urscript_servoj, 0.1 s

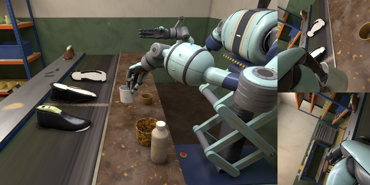R joints 21 32 -14 146 0 -71 138, 524 -191 1039, 76 63 15, 65 -73 -19, 96, tips 15 -12 123, 21 106 124, 4 106 125, -13 107 122. L joints 75 45 -73 103 65 -57 -15, 619 146 839, 38 17 -91, -42 91 0, 0, tips 14 -38 124, 23 -51 125, 2 -51 125, -10 -43 56. Torso joints 256. Camera 620 834 1171, -4 -89 -45, -100 4 0
servoj([0.3715, 0.5546, -0.2452, 2.5397, 0.0042, -1.2328, 2.4141]) # right
rq_move(0) # right
set_thumb([0.015, -0.012, 0.123]) # right
set_index([0.021, 0.106, 0.124]) # right
set_middle([0.004, 0.106, 0.125]) # right
set_ring([-0.013, 0.107, 0.122]) # right
servoj([1.3139, 0.7903, -1.2779, 1.7934, 1.1338, -0.9876, -0.2570]) # left
rq_move(255) # left
set_thumb([0.014, -0.038, 0.124]) # left
set_index([0.023, -0.051, 0.125]) # left
set_middle([0.002, -0.051, 0.125]) # left
set_ring([-0.010, -0.043, 0.056]) # left
set_torso([0.256])

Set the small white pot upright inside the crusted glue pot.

servoj([0.3721, 0.5547, -0.2452, 2.5402, 0.0042, -1.2342, 2.4141]) # right
servoj([1.2842, 0.9085, -1.2573, 1.9073, 1.0720, -1.0121, -0.1393]) # left
set_thumb([0.018, -0.065, 0.112]) # left
set_index([0.020, -0.038, 0.119]) # left
set_middle([0.005, -0.039, 0.119]) # left
